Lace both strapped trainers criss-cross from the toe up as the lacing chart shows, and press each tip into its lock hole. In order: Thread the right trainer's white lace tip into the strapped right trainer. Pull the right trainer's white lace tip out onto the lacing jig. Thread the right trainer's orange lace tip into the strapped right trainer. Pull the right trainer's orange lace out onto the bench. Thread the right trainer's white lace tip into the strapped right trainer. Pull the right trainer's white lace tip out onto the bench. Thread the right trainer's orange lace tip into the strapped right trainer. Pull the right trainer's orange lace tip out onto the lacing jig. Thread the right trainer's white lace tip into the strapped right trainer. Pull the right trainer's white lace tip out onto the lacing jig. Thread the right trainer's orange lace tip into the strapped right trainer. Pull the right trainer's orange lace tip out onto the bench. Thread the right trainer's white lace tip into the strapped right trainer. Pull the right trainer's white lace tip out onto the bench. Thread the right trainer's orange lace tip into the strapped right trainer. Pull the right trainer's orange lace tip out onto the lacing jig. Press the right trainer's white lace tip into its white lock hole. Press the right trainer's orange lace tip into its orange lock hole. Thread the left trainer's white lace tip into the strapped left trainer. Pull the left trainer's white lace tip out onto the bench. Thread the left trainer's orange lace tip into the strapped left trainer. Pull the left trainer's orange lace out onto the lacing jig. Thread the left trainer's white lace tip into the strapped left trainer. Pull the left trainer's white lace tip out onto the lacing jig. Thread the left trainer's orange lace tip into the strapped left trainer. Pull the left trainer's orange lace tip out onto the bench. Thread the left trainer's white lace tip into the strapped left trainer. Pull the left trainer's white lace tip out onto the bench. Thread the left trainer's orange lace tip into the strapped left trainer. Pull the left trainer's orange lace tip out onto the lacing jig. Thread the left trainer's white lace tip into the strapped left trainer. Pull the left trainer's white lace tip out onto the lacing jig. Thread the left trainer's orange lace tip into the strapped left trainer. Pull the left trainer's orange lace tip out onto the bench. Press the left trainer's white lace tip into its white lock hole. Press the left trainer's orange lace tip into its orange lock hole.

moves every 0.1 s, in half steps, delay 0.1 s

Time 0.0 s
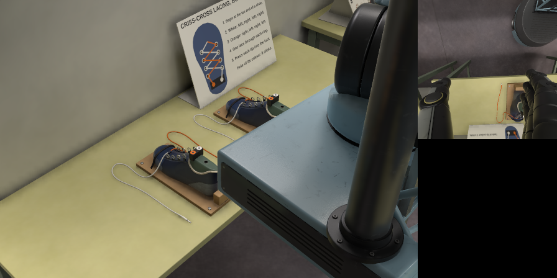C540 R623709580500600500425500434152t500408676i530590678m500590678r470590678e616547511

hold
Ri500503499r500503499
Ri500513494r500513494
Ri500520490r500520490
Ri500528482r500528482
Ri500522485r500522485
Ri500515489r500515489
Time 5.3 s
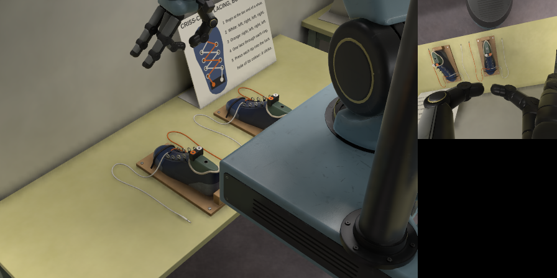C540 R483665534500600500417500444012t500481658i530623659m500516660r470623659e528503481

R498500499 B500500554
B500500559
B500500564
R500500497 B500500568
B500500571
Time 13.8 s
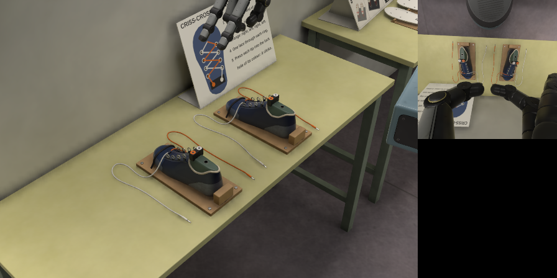C540 R521665559500600500432500427012t500481658i530623658m500516660r470623658e577503517

R500532500e500534500
R500542500e500542500
R500552500e496550505
R500554500e496548505
R500546500e499544502
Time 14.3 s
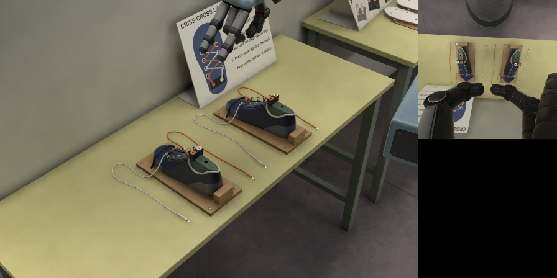C540 R521674559500600500432500427012t500481658i530623658m500516660r470623658e576512518

R502542501e500542500
R503542500e500542500
R500544500e500542500
R500542500e500542500
R500538500e501540498
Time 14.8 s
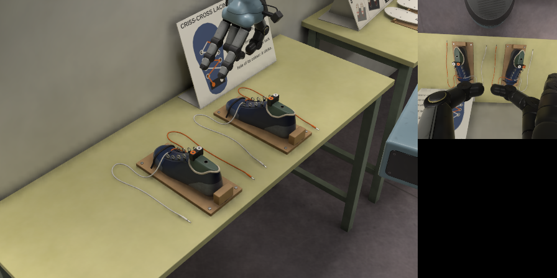C540 R521686559500600500432500427012t500481658i530623658m500516660r470623658e576524518

R500540500e501542498
R500542500e501544498
R500544500e500544500
R500542500e500542500
R500540500e501540498
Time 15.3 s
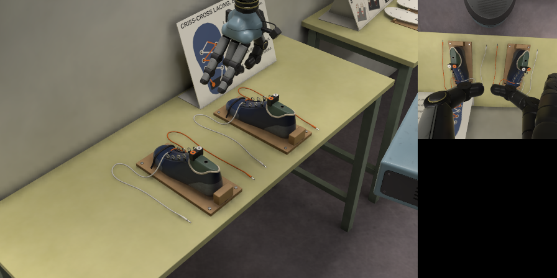C540 R521697559500600500432500427012t500481658i530623658m500516660r470623658e576535518

R500532500e506538495
R500520500e506526495
hold
hold
hold
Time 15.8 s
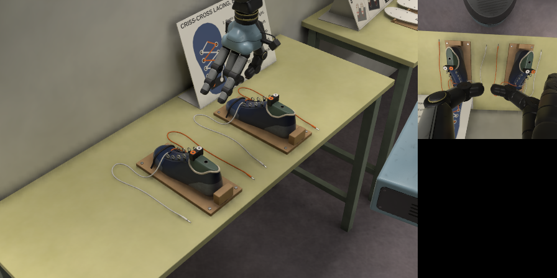C540 R521704559500600500432500427012t500481658i530623658m500516660r470623658e577542517

hold
hold
R510542493499504502500
R521584488498506503500
R527606488496506502500
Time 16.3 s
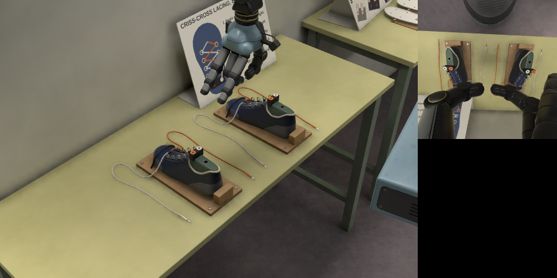C540 R521706559499600500431500428012t500481658i530623658m500516660r470623658e576544518

R526602489498506503500
R526602485498508503500
R525602484498508503500
R525602486498508503500
R525600486499506504500
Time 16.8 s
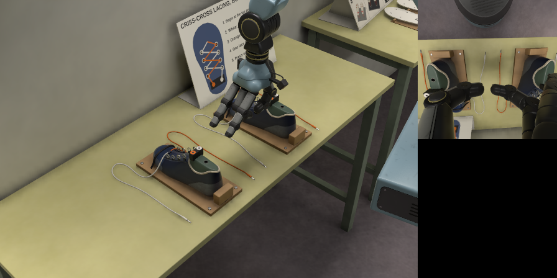C540 R528734555497600497426496432012t500481658i530623658m500516660r470623658e568559532

R525598486499506504500
R522594487498506503500
R518586489
R513572492500504503500
R506542495
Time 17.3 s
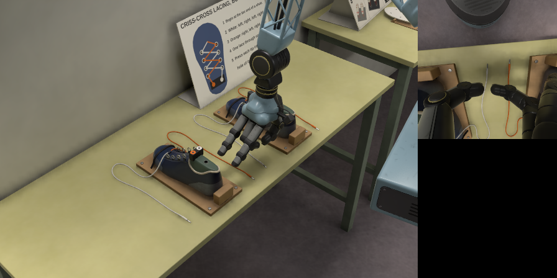C540 R534759552495600494423492436012t500481658i530623658m500516660r470623658e562577544

hold
hold
hold
R497518498500498500500
R494534495
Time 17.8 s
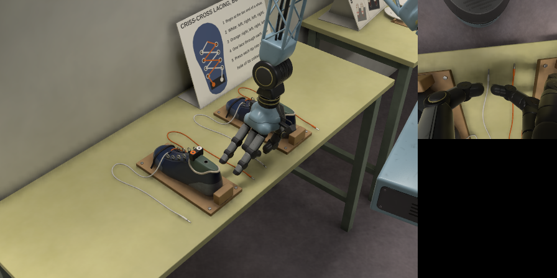C540 R534764551494600495422492437012t500481658i530623658m500516660r470623658e560582546

R494538495
R495530496
R498522499
R500518500
R500510500
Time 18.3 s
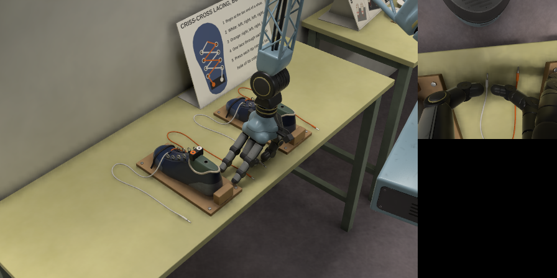C540 R533772550494600495423492437012t500481658i530623658m500516660r470623658e556589547

R498508499500498500500t500499501
R497506498i500502498
Rt500498502
Rt500499502m500498500r500502498
Rt500503502i500501499m500495500
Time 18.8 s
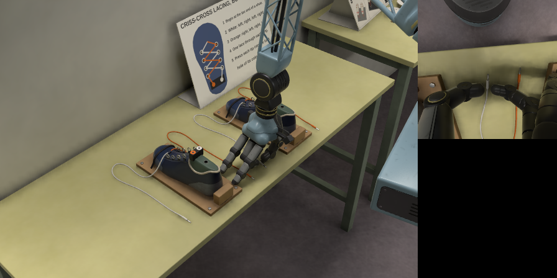C540 R533773550494600495423492436011t500482656i530623658m500516660r470623658e556590547

hold
Rm500495500r500502498
Rt500503502m500495500
Rm500495500
Rt500502501
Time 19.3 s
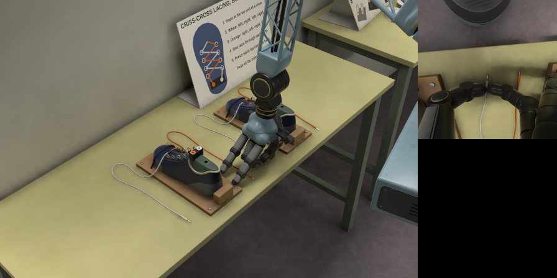C540 R533773550494600495423492436000t500487657i530623658m500510660r470622659e556590547

R500506500t500501500m500496498
Rt500507496i500498502m500486491r500499500
Rt500512492i500494505m500477483r500496504
Rt500515491i500491508m500474481r500493506
Ri500490508r500493505
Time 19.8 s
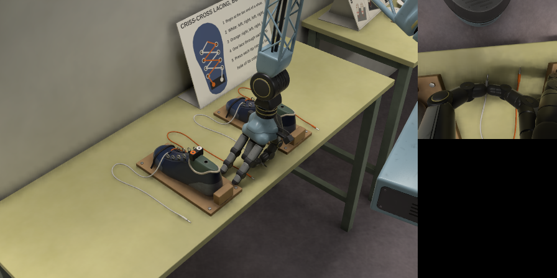C540 R533773551494600495423492436000t500487656i530623659m500508659r470618663e556590547

Rr500493505
Rt500515490i500489509r500493505
R500502500t500516490i500489508m500474481r500493505
R496484505505504496500
R487460510508508496500i500493505r500498501
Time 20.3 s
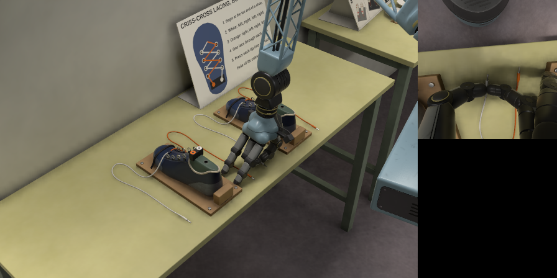C540 R533772551493600494423490437000t500488657i530612667m500508660r470608670e559590549

R474436521509512494500i500493504r500501499
R468426533511516496500
R460428550512524494500m500473480r500498501
R456436565513532492500i500495502r500496502
R453450580514540491500i500495503
